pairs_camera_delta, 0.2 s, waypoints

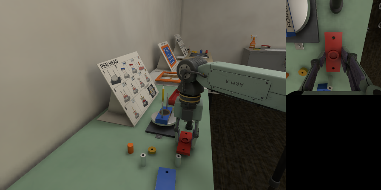R 149 153 552, 2 93 38, 94 11 -32, 41. Camera 1186, -2 -92 -38

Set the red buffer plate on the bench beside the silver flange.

position x=+1 y=+12 z=+4 rotation rx=+0.1 ry=-0.1 rz=-0.1 grip=+15
